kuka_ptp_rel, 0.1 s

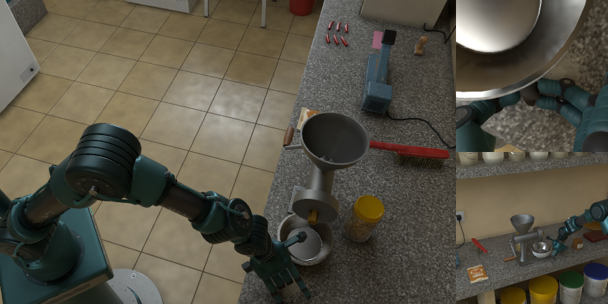R joints 35 36 102 -3 21 62, 570 -358 863, 32 -16 -93, -11 -98 13, 18, tips 0 -23 128, 35 92 138, 12 14 131, -12 12 130, -35 90 139. Camera 282 -603 1867, 28 53 -80, 89 -46 0

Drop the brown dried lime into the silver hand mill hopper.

PTP_REL {A1 0.33, A2 -0.79, A3 0.51, A4 -0.13, A5 0.30, A6 -0.25}
GRIP(3.0)
